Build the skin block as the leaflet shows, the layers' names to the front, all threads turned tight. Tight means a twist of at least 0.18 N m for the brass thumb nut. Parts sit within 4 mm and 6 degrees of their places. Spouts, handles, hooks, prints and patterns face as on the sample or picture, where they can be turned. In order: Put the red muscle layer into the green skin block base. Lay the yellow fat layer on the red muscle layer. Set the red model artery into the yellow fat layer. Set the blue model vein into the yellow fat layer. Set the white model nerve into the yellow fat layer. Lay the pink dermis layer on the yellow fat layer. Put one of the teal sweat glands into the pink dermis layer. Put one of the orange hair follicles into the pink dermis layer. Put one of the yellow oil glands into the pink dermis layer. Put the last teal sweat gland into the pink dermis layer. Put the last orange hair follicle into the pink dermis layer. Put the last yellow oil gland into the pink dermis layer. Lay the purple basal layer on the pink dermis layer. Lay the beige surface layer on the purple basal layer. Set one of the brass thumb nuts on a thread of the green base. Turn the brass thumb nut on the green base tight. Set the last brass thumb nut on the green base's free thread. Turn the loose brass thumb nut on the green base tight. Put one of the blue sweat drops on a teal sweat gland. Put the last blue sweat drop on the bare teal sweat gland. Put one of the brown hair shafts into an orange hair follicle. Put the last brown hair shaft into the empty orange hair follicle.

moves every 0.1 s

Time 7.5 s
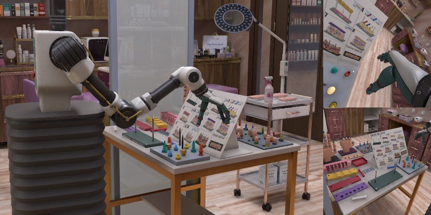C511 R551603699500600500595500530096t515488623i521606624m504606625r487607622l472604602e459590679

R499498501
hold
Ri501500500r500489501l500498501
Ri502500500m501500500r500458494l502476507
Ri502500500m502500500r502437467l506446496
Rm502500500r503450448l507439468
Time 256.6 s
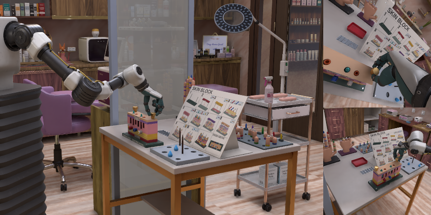C511 R489609771500600500596500529018t515528624i525561626m506562625r490541557l478540552e420572697

R498498499500553500500
R498498499499554500500t504518495i496487495m500490496r500501499l500501499
R498498499499553500500
R498498500499553500500
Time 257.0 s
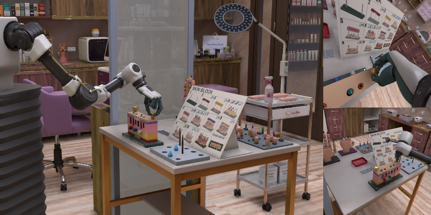C511 R489609771499600501594501467018t516528624i524561626m506561625r490542556l478542551e414580722

R497498500499553500500
R497498500499548500500
R497498500499540500500
R497498501499526500500
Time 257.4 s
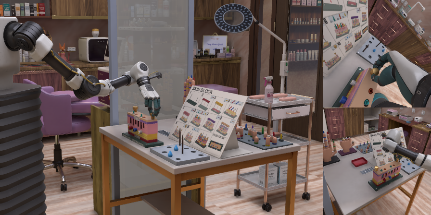C511 R489609771500600500547500412018t516527624i524561626m506561625r490542556l478542551e415572742

R497498501500513500500
hold
hold
hold
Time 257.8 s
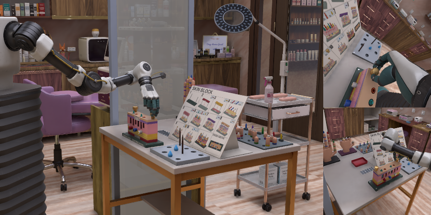C511 R489609771500600500537500407018t516528624i524561626m506561625r490542556l478542551e416569746

R498497501500497500500t501510498i499493498m500495498
R498496501500495500500t499500500i500499500m500499500
Rt500498500i500502500m500502500
R498496500500497500500t500496500i499504500m500504500
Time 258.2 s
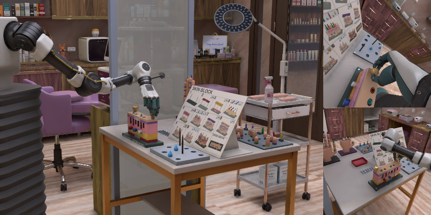C511 R489609771499600500540500408021t516526625i524563627m506563626r490542556l478542551e415570745

R499497500500491500500t500492500i500510499m500509499r500499502l500499501
R499498500500481500500t499495500i499510499m500509499r500497503l501498505
R499499499501467499500t499499500i500506499m500506500r500499506l500499503
R499499498501455500500i500501500m500501500r500499504l501498504
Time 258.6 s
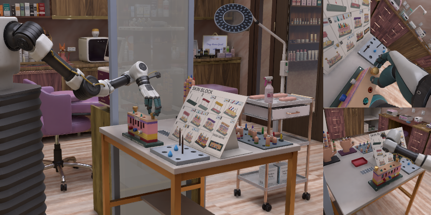C511 R489609772499600500562500421037t516521624i523573626m507572625r490540560l478540555e414575738

R499498498500449500500i500498500r500500503l501498503
R499498499500448500500r500500502
R499498500501448500500r500500502l500500502
R499498501501448500500r500500502
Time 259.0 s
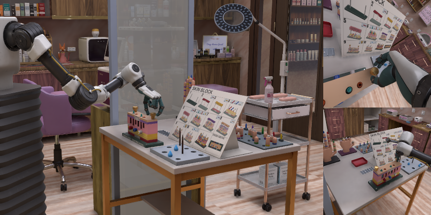C511 R489609771499600499598500480034t515522624i524572626m507572625r490540563l479538558e415579715

R498498501501448500500r500500502l500500501
R498498501501448500500r500500502l500500501
R498498500501448500500l500500501
R499498500501449500500
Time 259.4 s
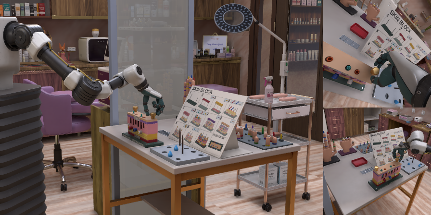C511 R489609771500600499586500550034t515522624i524572626m507572625r490540566l478539559e423566691

R500497500501455500500
R501497501501460500500
R500498501501464501500
R500498500500465501500
